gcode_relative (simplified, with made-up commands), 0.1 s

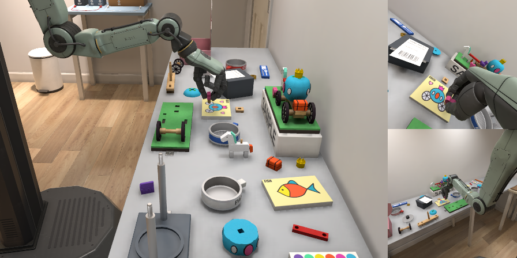R 626 -121 76, 1 0 -100, 98 -22 1, 8, tips 20 42 148, 31 69 150, 9 69 150, -14 50 70. Base. Camera 382 -1191 558, 15 86 -49, 98 -17 0

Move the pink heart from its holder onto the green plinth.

G91 G1 X-22.3 Y-1.5 Z0.1 A0.0 B0.0 C0.0 S0.0
M100 (middle) -0.3 -1.3 -0.2
